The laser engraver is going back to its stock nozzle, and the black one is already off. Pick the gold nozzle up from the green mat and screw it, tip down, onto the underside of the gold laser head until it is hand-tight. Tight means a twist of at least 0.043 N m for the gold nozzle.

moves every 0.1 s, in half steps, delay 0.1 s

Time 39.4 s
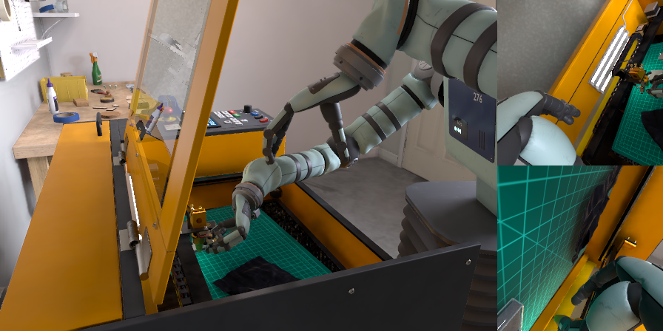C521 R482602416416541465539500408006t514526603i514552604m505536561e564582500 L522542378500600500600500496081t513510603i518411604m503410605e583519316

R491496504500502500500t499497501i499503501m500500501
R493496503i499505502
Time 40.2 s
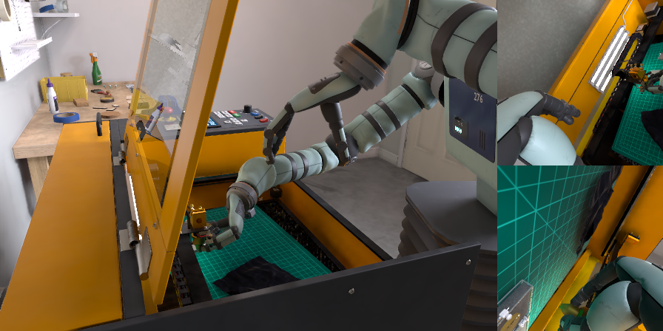C521 R479602417416541464539501408003t513528604i513551604m506536560e562579499 L522542378500600500600500496081t513510603i518411604m503410605e583519316

R497498505500472500500t501510497i501490497
R497498505500470500500t502512497i502488496
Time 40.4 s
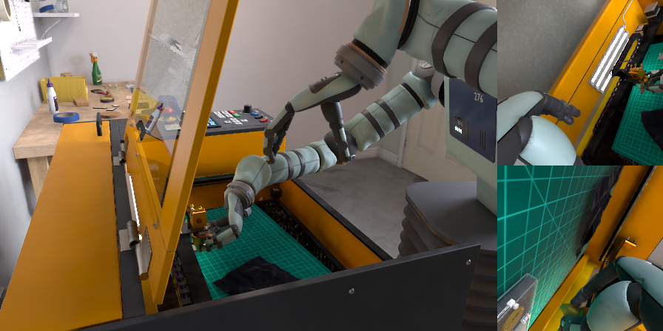C521 R479602417418541459545501411003t512528604i513551605m506536559e561578499 L522542378500600500600500496081t513510603i518411604m503410605e583519316

R498496503500472500500t502513496i503486495m500500499
R496496502500474500500
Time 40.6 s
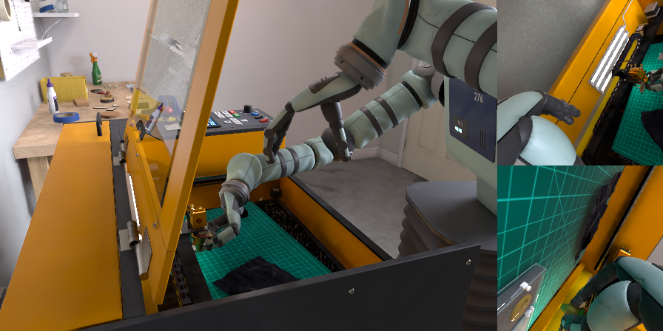C521 R479602417424541450555501416003t512528604i513551605m506536559e559575498 L522542378500600500600500496081t513510603i518411604m503410605e583519316

R496498502500476500500t502515495i503484494m500500499
R496498500498480499500t501512496i501487495
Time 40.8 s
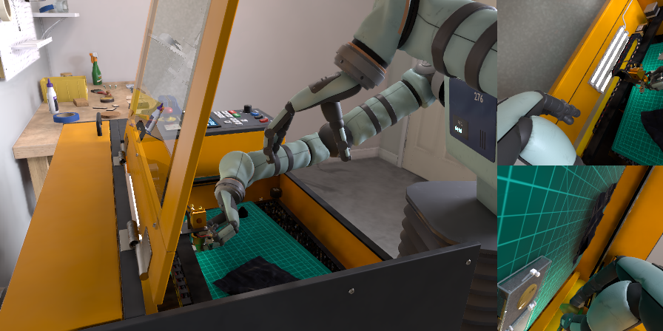C521 R479602418429541443563501422002t513529604i515551605m506536558e557572496 L522542378500600500600500496081t513510603i518411604m503410605e583519316

Rt500505499i499493498
Rt500502499i498495498
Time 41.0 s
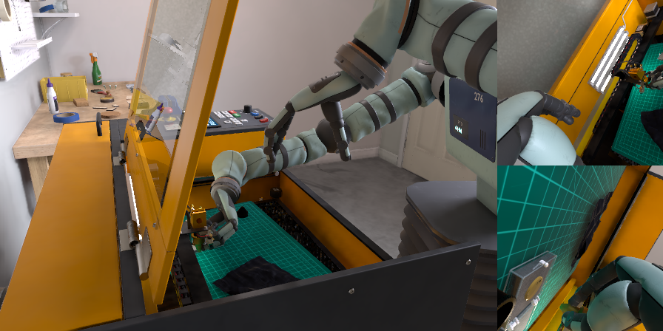C521 R479602418434541437569500428000t513531603i515550605m506536558e555568492 L522541378500600500600500496081t513510603i518411604m503410605e583519316

hold
Rt501501500i501493498m500500501
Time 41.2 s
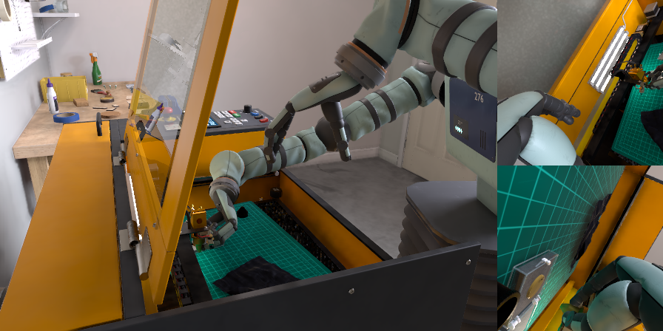C521 R479602418434541437569500428000t513531603i514551605m506536558e555568492 L522542378500600500600500496081t513510603i518411604m503410605e583519316

hold
hold
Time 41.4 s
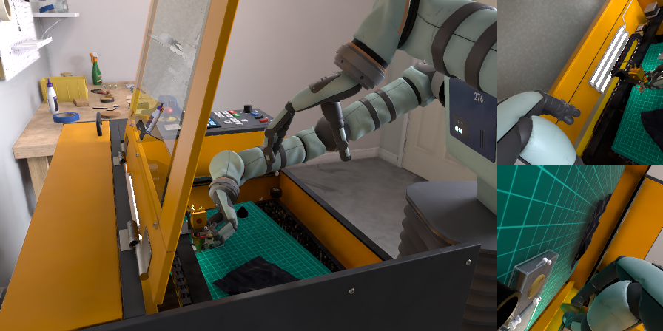C521 R479602418434541437569500428000t513531603i513552605m506536558e555567492 L522542378500600500600500496081t513510603i518411604m503410605e583519316

R498498496502494501500
R497498498500490500500
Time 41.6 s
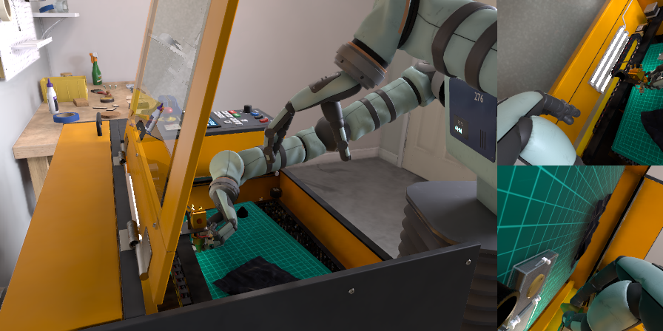C521 R479602418434541437569500428000t513531603i514552605m506536559e555567492 L522541378500600500600500496081t513510603i518411604m503410605e583519316

R497498498500492500500
R498496496500492500500
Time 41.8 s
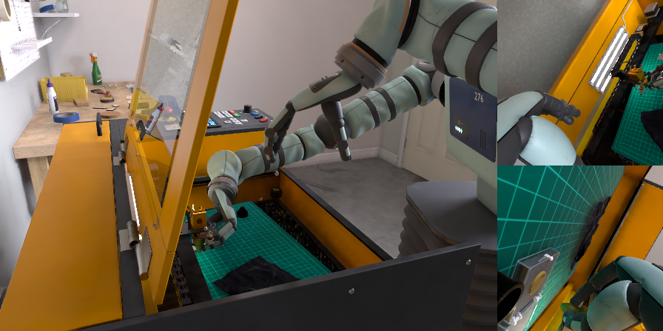C521 R479602418437541434572500431000t513532603i514553606m506536559e553564489 L522541378500600500600500496081t513510603i518411604m503410605e583519316

Re492468467
hold
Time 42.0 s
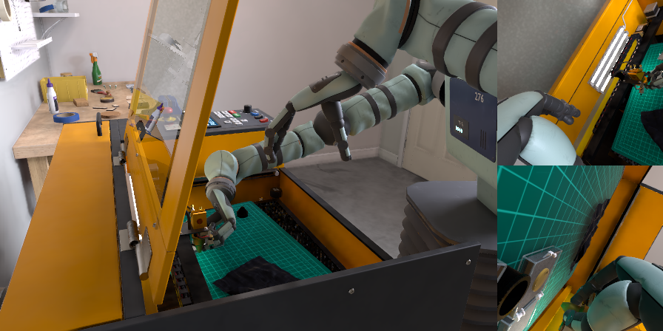C521 R479602418439540432574500433000t514533603i514554606m506536559e552559485 L522541378500600500600500496081t513510603i518411604m503410605e582519316

hold
hold
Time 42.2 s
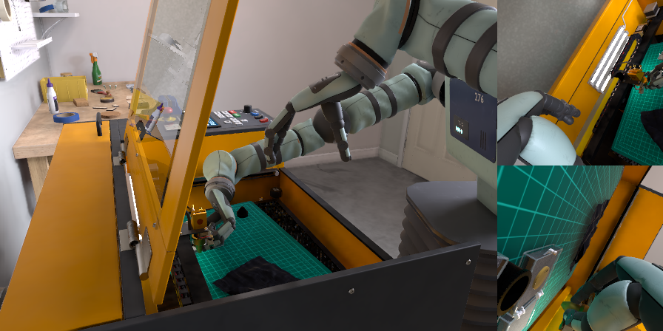C521 R479602418439541432574500433000t513534602i514554606m506536559e552560485 L522542378500600500600500496081t513510603i518411604m503410605e582519316

Rt500499500m500500501
Rt500497501i500493498
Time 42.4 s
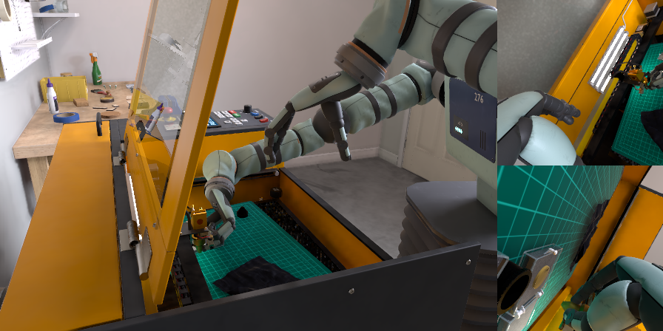C521 R479602418439541432574500433000t513534602i514554606m506536559e552560485 L522541378500600500600500496081t513510603i518411604m503410605e582519316

Rt499492502i499498499m500500502
Rt499489502i499501499
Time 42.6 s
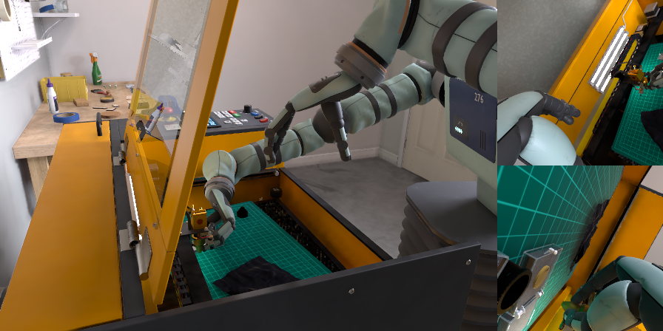C521 R479602418439541432574500433000t513534602i513555606m506536560e552560485 L522541378500600500600500496081t513510603i518411604m503410605e582519316

Rt499487502i499502499m500500502
Rt499485503m500500502
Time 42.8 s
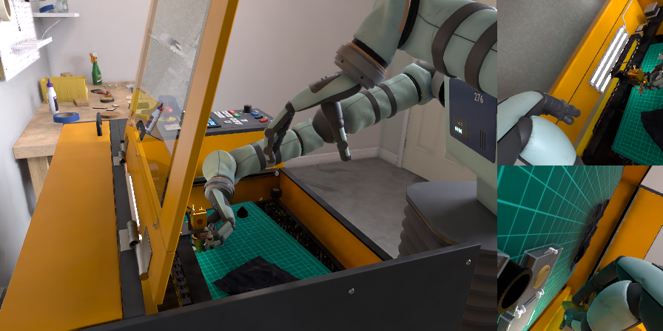C521 R478602418439541432574500433000t514534602i513556605m506536561e552560485 L522542378500600500600500496081t513510603i518411604m503410605e582519316

R503498499t499483504
R508498503504508498500t498481504
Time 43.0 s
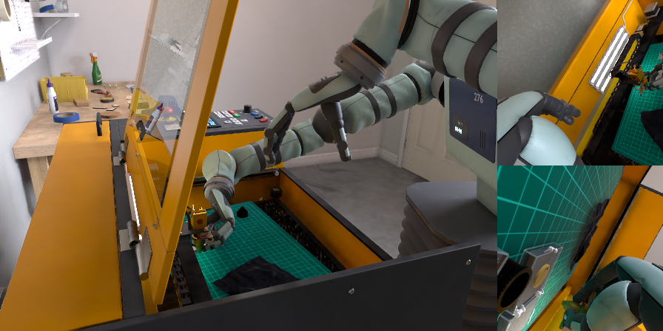C521 R478602418439541432574500433002t514532602i513557605m506536562e552560485 L522541378500600500600500496081t513510603i518411604m503410605e583519316

R517498506505516496500t498478504
R531494510506520494500t499476501i500506500
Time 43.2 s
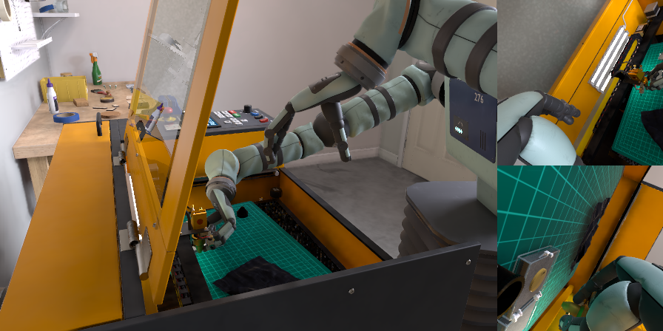C521 R479602418437543436571501430012t513522604i512557605m506536562e553564489 L522542378500600500600500496081t513510603i518411604m503410605e583519316

R544484513507524493500t500479498i500512500
R551476513504526493500t500488499i500516501
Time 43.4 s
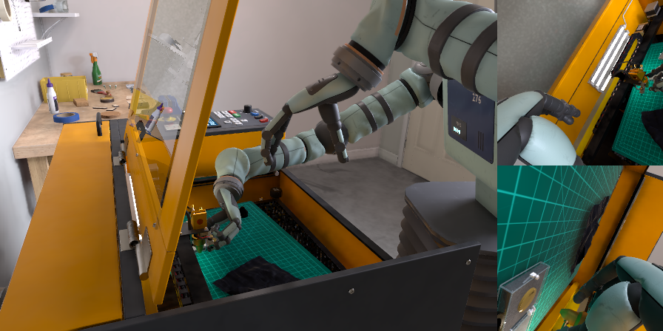C521 R482602419432546443565501424027t512509605i512560605m506536562e556571498 L521542378500600500600500496081t513510603i518411604m503410605e583519316

R555470510503522492500t500492499i500518500
R550464507503516492500t500492500i500518500
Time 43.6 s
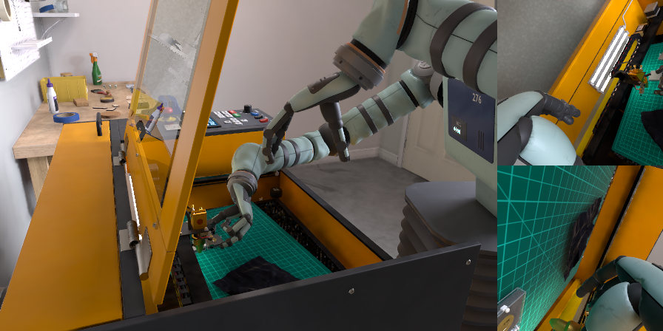C521 R488599421428549451557501418041t512500604i512571606m506536562e559575507 L522542378500600500600500496081t513510603i518411604m503410605e583519316

R542464507501510494500t501489499i501516498
R536466506501506494500
